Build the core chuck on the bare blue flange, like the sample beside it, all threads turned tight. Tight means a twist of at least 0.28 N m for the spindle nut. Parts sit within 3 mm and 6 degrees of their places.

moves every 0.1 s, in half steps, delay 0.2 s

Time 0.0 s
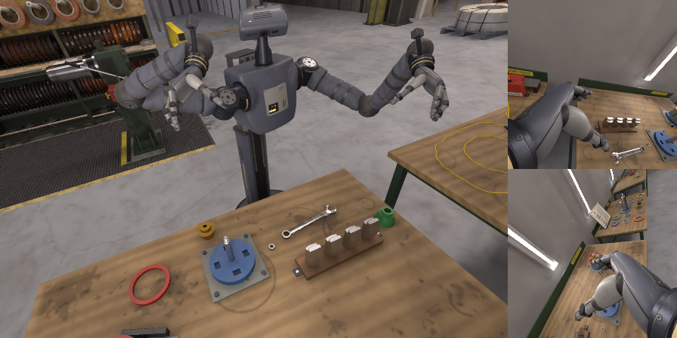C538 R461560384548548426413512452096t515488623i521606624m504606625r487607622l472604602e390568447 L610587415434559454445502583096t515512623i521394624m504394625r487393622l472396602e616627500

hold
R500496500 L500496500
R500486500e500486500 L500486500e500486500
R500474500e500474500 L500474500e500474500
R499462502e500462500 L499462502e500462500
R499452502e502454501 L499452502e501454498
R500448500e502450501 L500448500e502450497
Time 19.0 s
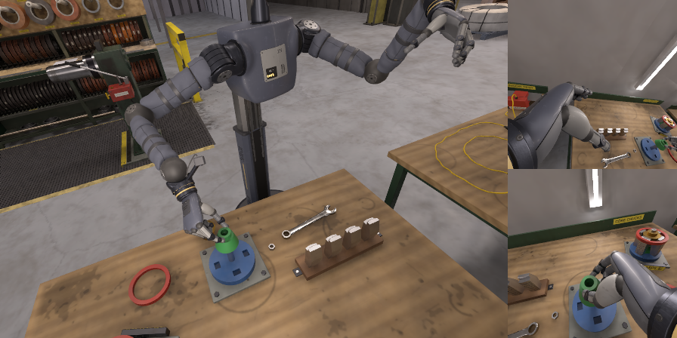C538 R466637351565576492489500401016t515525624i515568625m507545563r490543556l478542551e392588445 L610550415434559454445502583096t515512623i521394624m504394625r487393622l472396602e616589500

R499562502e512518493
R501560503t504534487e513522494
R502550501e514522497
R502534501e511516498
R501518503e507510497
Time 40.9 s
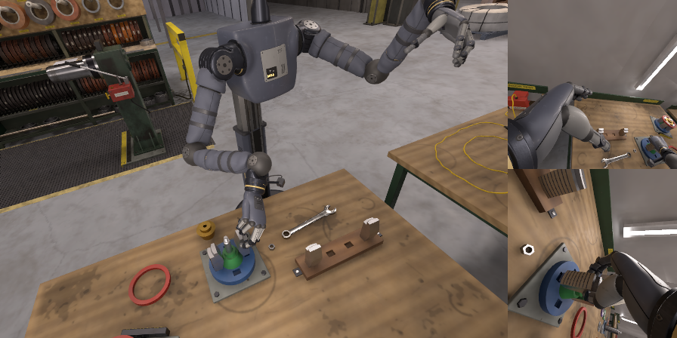C538 R478649356439575474539500408030t515525624i524569625m507570625r490543556l478542551e433626436 L610550415434559454445502583096t515512623i521394624m504394625r487393622l472396602e616589500

R502496501500502500500
R502500501500506500500
R502504501498508499500
R502506504497508498500
R502508504
R501508503
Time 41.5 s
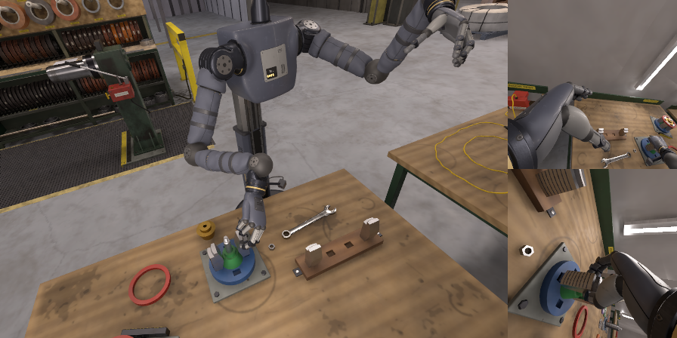C538 R478650355439576476535499406030t515525624i524570625m507570625r490543556l478542551e435627437 L610550415434559454445502583096t515512623i521394624m504394625r487393622l472396602e616589500

R499506502
R501506503
R502506501
R502504501
hold
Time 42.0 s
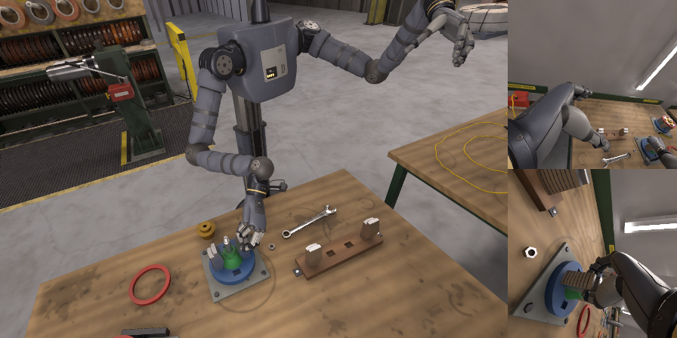C538 R478653356439576477534499406030t515524624i524569625m507570625r490543556l478542551e436628438 L610550415434559454445502583096t515512623i521394624m504394625r487393622l472396602e616589500

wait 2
R500502500t501515496i499493498m499492497
Rt500503500i500499500m500499500
R502500501t500499500i500501500m500501500
Rt500498500i500503500m500503500
R502498501t500497500i500504500m500504500
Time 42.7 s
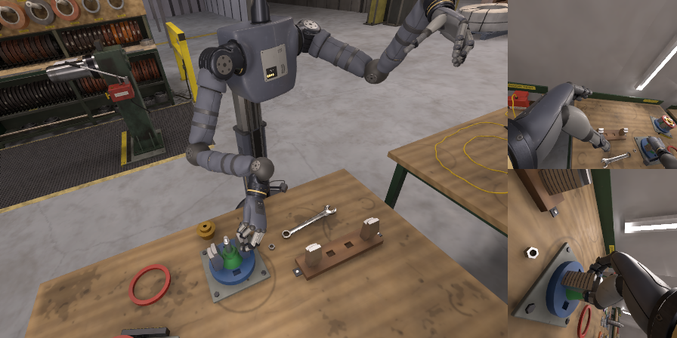C538 R478654356439576476534498406031t514523624i524570625m506571625r490543556l478542551e436628438 L610550415434559454445502583096t515512623i521394624m504394625r487393622l472396602e616589500

Rt501494500i500506500m500506500r500499501l500499501
R502496501m500504500r500500503l500500503
R502496501r500499504l500499503
R506488502r500497505l501497504
R511480505r500497504l501498504
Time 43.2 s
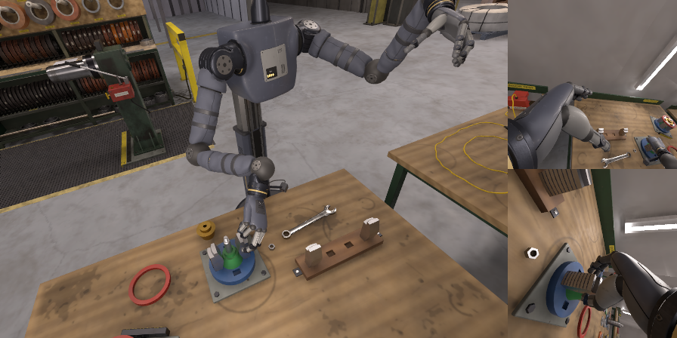C538 R478653356439576477534498406045t514517624i524577625m506577625r490543558l478541553e436628437 L610550415434559454445502583096t515512623i521394624m504394625r487393622l472396602e616589500

R515472507r500498504l501500502
R522464507501502498500r500500502l501500502
R541456503503516492500r500500502l500500502
R557456497504530486500
R565468488506546480500r500501502
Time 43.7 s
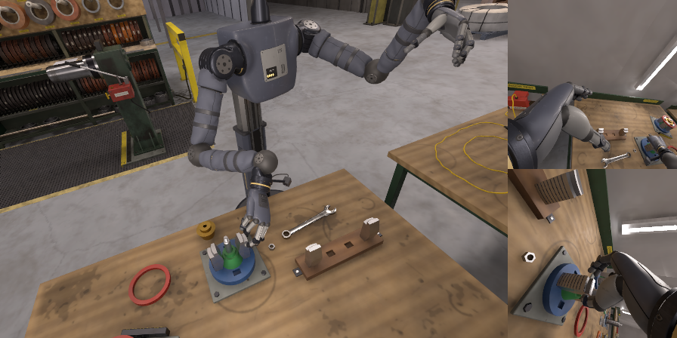C538 R483646357440577478532498405046t514516624i524577625m506577625r490539564l479539558e443628434 L610550415434559454445502583096t515512623i521394624m504394625r487393622l472396602e616589500

R567482481506556473500
R561490480502560471500l501500501
R551492483498562470500
R548492486494562472500
R548492486491562473500
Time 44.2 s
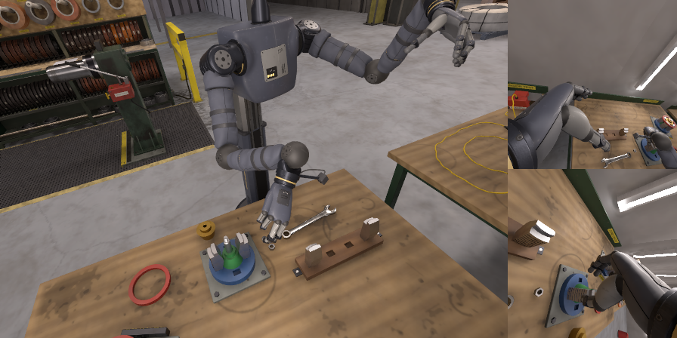C538 R500640354456589507484500401046t514516624i524577625m506577625r490540566l479539559e474625426 L610550415434559454444502583096t515512623i521394624m504394625r487393622l472396602e616589500

R549494487487560472500
R549496487483560475500
R551496488481562478500
R555496488478562479500
R558502488479556481500
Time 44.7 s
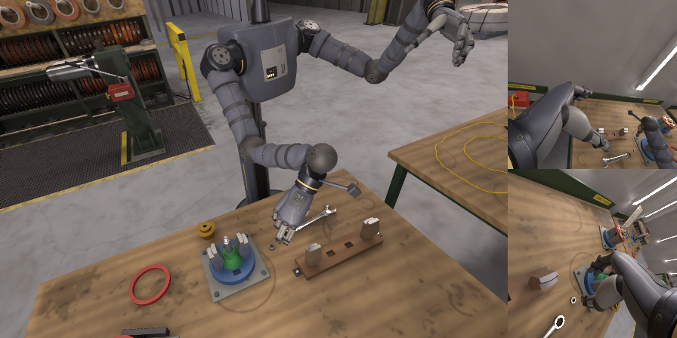C538 R515639350487598513432500427046t514516624i524577625m506577625r490540566l479539560e495616424 L610550415434559454444502583096t515512623i521394624m504394625r487393622l472396602e616589500

R555510488480548487500
R535522494485532493500
R513530499493516496500
R500522500
R497506501498500499500
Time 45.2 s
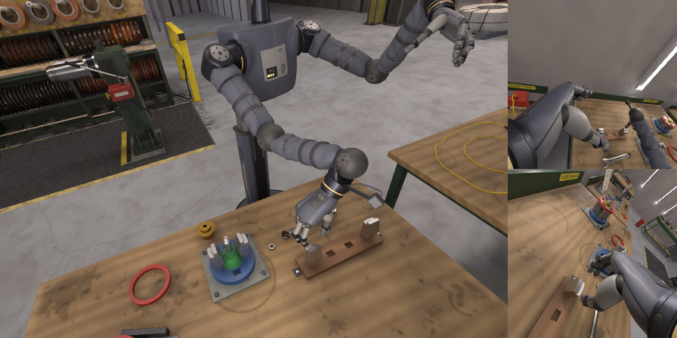C538 R528642347501600499408500461046t514516624i524577625m506577625r490540566l479539560e506608423 L610550415434559454444502583096t515512623i521394624m504394625r487393622l472396602e616589500

hold
R500500500
hold
R500502500
R498514499
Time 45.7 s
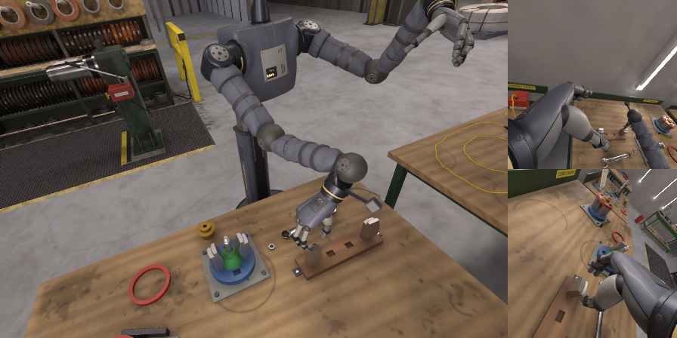C538 R528644347502600497407501462046t514516624i524577625m506577625r490540566l479539560e505608423 L610550415434559454445502583096t515512623i521394624m504394625r487393622l472396602e616589500

R500530500
R501544498
R501550498499500502500
R500542500
R500526500
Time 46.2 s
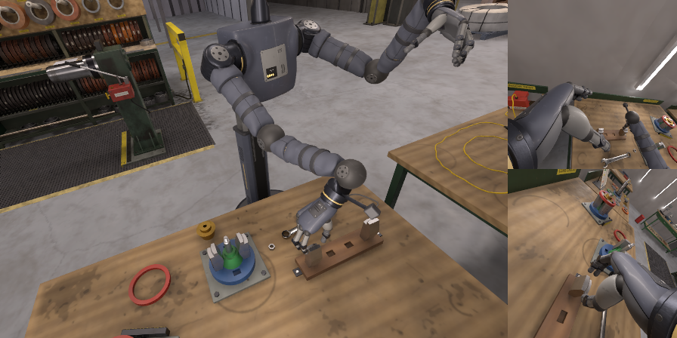C538 R528651346501600498407500462046t514516624i524577625m506577625r490540566l479539560e505609424 L610550415434559454445502583096t515512623i521394624m504394625r487393622l472396602e616589500

R500512500
hold
hold
hold
hold
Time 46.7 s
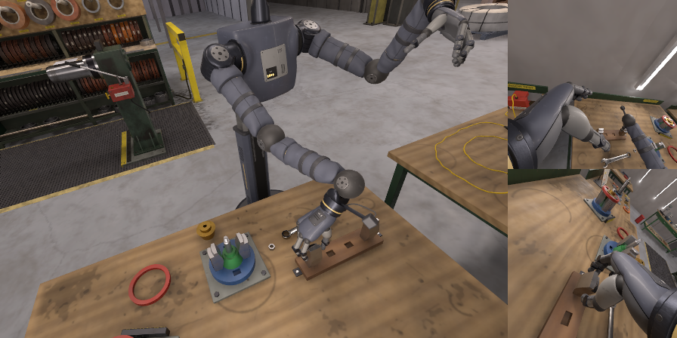C538 R528657346501600497407500462046t514516624i524577625m506577625r490540566l479539560e505609424 L610550415434559454445502583096t515512623i521394624m504394625r487393622l472396602e616589500

Rt501509500i500491500m500491500
Rt501512500i500488500m500488500
Rt500504500i500498500m500498500
Rt501513497i499495498m500495497r500500498l500500498
Rt502526492i498489496m499490495r500500497
Rt503532488i498484495m499485494r500500497l501500497
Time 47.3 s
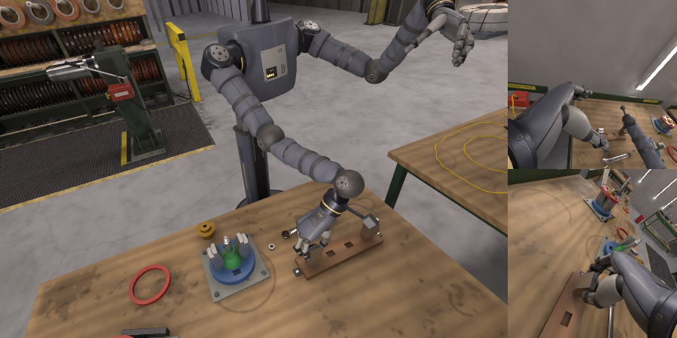C538 R528657346501600497407500462032t515523624i524571625m506571625r490540566l479539559e505609424 L610550415434559454445502583096t515512623i521394624m504394625r487393622l472396602e616589500

R500492500t503530489i498485496r500500497
R499480502t503531489i498483496m500484495r500500497l501501497
R496466499498496499500r500500497
R491456499498488499500i498482495r500500497l500500498
R479456499500474500500t503530489i498484495r500500497l500500498
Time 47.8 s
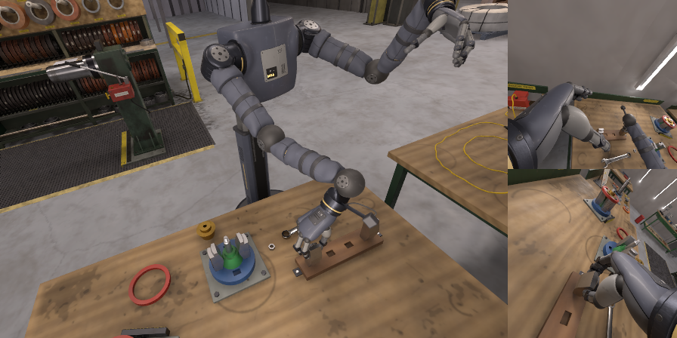C538 R528654346501600497408500461030t515525624i523570625m506570625r490540561l479540555e505610424 L610550415434559454445502583096t515512623i521394624m504394625r487393622l472396602e616589500

R464468496500456500500t503528491i499485496m499486495l500500498e444548513
R456480495500442500500t502526491i499486496r500501498l500501498
R458486494500438500500m500487495
R463486495498440499500t502525492i498487496r500501499l500501499
R464488496498440499500i498487497m500488496r500501499l500501499e407532497
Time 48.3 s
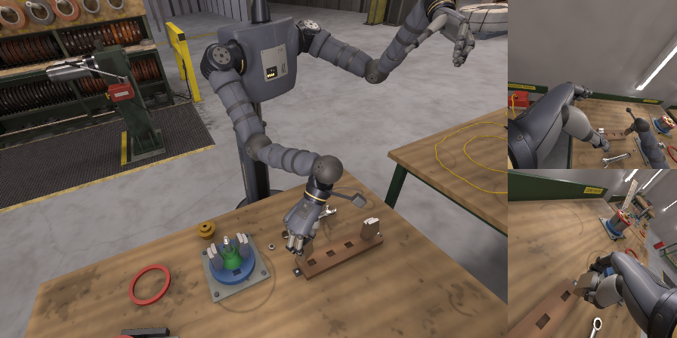C538 R519647345502600498432500427030t515525624i524570625m506570625r490541558l479541552e490622428 L610550415434559454445502583096t515512623i521394624m504394625r487393622l472396602e616589500

R467488495498438499500t502524493e401522491
R469490496500438500500r499501499e414514497
R469490496500440500500e425508499
R469490496500440500500t502523493i499488497m499489496r499501499e426504497
R471490498498440499500i499489497e428498494
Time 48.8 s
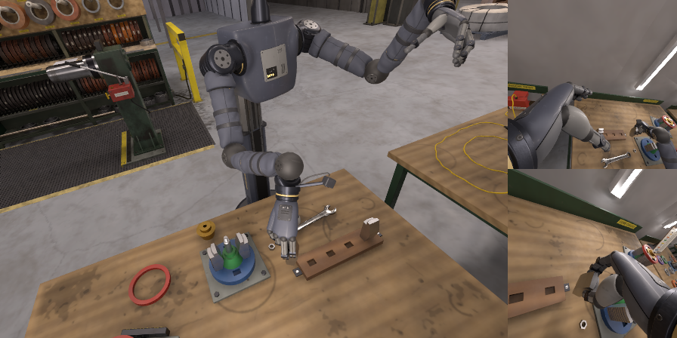C538 R510646344503600499484500401030t515524624i523570626m507570625r490542556l478542551e467628429 L610550415434559454445502583096t515512623i521394624m504394625r487393622l472396602e616589500

R471490498499440497500
R469490496501440498500i499488497
R470490495500438500500
R472490496500438500500
R472490496500440500500
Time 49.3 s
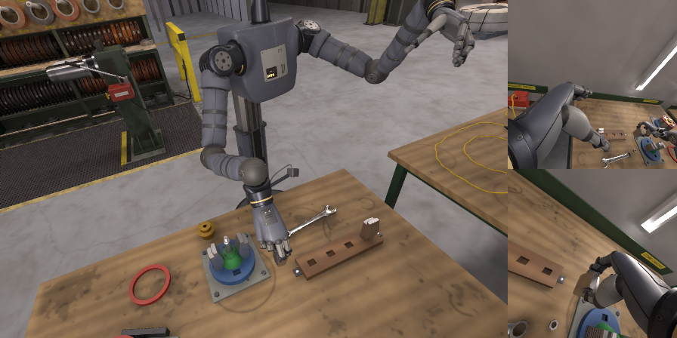C538 R502645343503600501541500409030t515524624i524570626m506570625r489542556l478542551e449625426 L610550415434559454445502583096t515512623i521394624m504394625r487393622l472396602e616589500

R471490498501440498500
R471490498499440497500
R471490498498438499500
R471490498500438500500
R471490498500438500500
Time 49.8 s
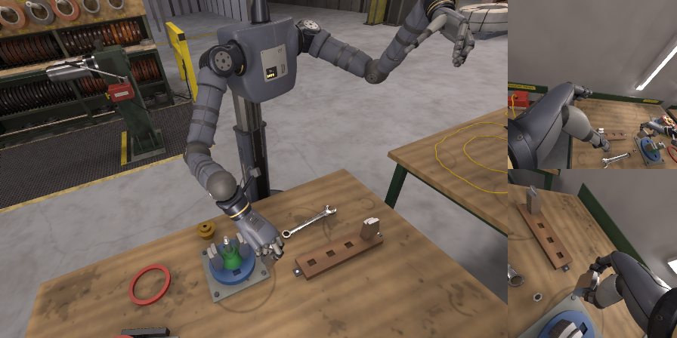C538 R494644342502600502584499446030t515524624i524570626m506570625r489542556l478542551e439616420 L610550415434559454445502583096t515512623i521394624m504394625r487393622l472396602e616589500

R469490496500438500500
R466490497500440500500
R464488496500440500500
R462490497500438500500
R456490495500438500500
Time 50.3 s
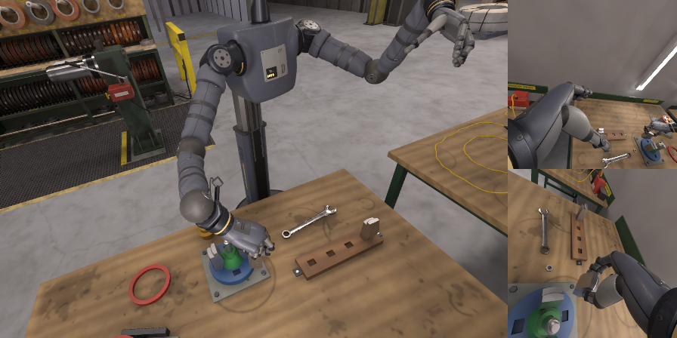C538 R485643341500600504600500500030t515524624i524570626m506570625r489542556l478542551e440605410 L610550415434559454445502583096t515512623i521394624m504394625r487393622l472396602e616589500

R450494496500450500500
R444502497500468500500
R453514503499484502500
R475520505
R493520507
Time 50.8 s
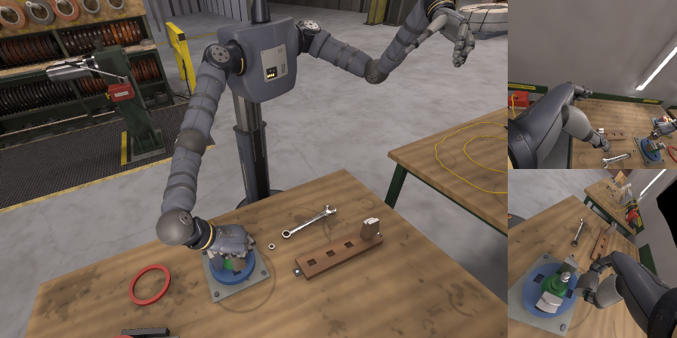C538 R473643340499600504593499537030t515524624i524570626m506570625r489542556l478542551e444595403 L610550415434559454444502583096t515512623i521394624m504394625r487393622l472396602e616589500

R501516506
R501510506
hold
hold
hold
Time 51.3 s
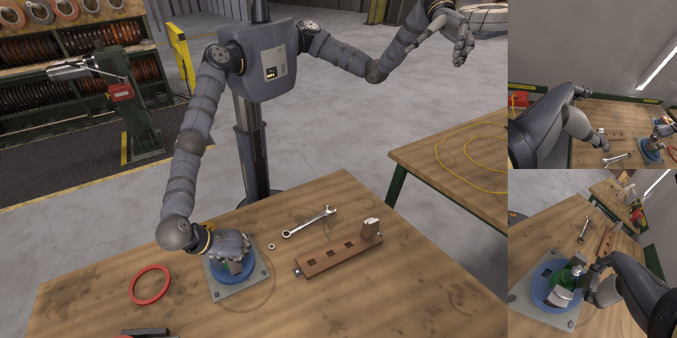C538 R471649341499600504592500538030t515524624i524570626m506570625r489542556l478542551e443597404 L610550415434559454445502583096t515512623i521394624m504394625r487393622l472396602e616589500

hold
R502494501
R503492502
hold
hold
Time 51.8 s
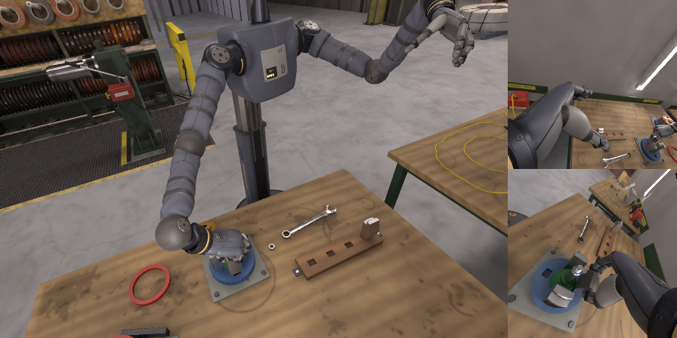C538 R471649341499600503592500538030t515524624i524570626m506570625r489542556l478542551e443597404 L610550415434559454445502583096t515512623i521394624m504394625r487393622l472396602e616589500

R499494502
R499494502
hold
R499498502500502500500
R500504500500504500500
R500506500
R500506500
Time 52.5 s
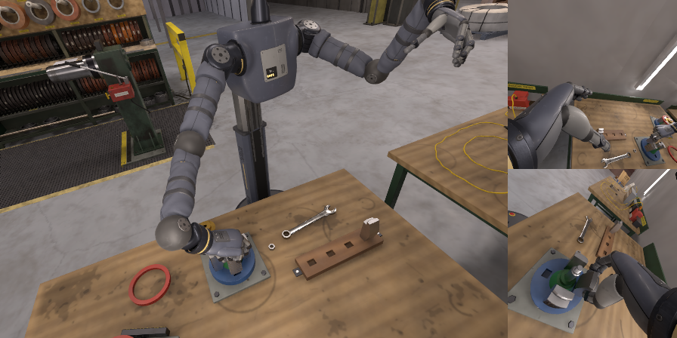C538 R471650341499600504593500537030t515524624i524570626m506570625r489542556l478542551e443597404 L610550415434559454445502583096t515512623i521394624m504394625r487393622l472396602e616589500

R500504500
R501506503t503524493r500501500
R501506503
R499506502
R500500500
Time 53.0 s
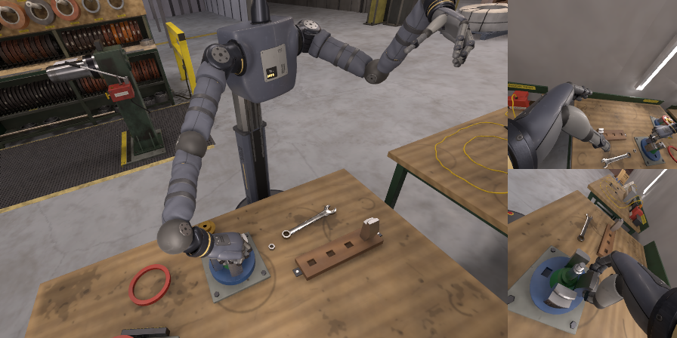C538 R471653341499600504593500537030t515524624i524570626m506570625r490543556l478542551e444597404 L610550415434559454445502583096t515512623i521394624m504394625r487393622l472396602e616589500

hold
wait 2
R502502501t501512497i499494498m500494498
Rt499500500i500499500m500499500
R500498500t500499500i500502500m500502500
Rt500498500i500503500m500503500
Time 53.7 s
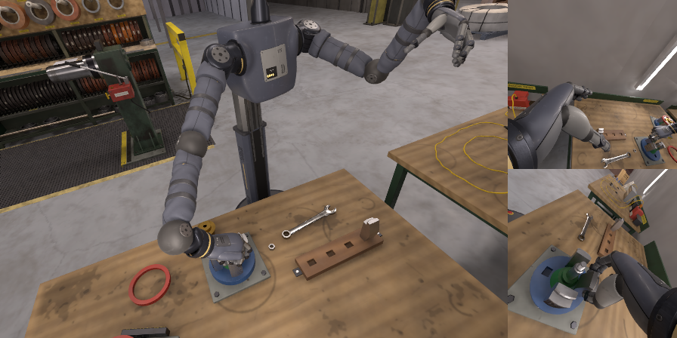C538 R471653341499600503593500537030t515524624i524570625m506570625r490543556l478542551e444597404 L610550415434559454445502583096t515512623i521394624m504394625r487393622l472396602e616589500

R500498500t500497500i500504500m500504500
R499496502t500493500i500506500m500506500r500499502l500499501
R499496502t500495500m500504500r500500504l501497503
R500496500r500499504l501498505
R500488500r501497504
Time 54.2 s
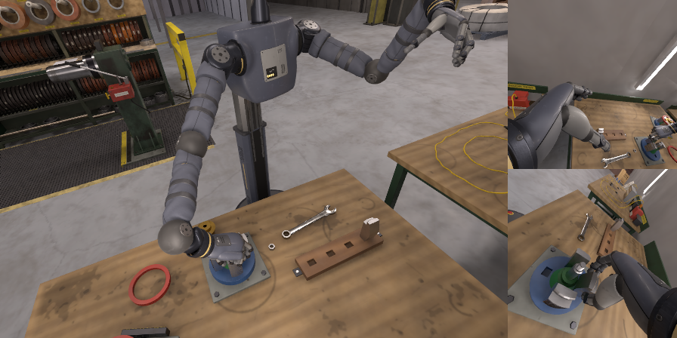C538 R471652341499600503593500537044t515517625i524576625m506576625r490542557l478541552e444597404 L610550415434559454445502583096t515512623i521394624m504394625r487393622l472396602e616589500

R500478500r500497504l500500502
R500464500r500499505l500500502
R504454501i499500500
R528450511497500498500l500500502
R559454524492500497500
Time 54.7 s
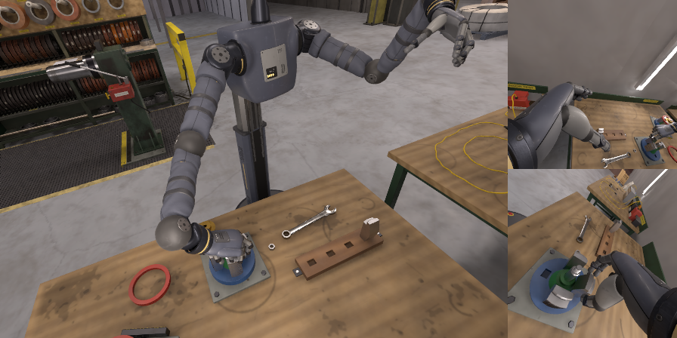C538 R471646341499600503593500537046t515516624i524578625m506577625r490540565l478539557e442596404 L610550415434559454445502583096t515512623i521394624m504394625r487393622l472396602e616589500

R584474533487500494500l501500502
R600492541484500492500
R607500545481500492500
R608502544479500491500
R605504544477498488500
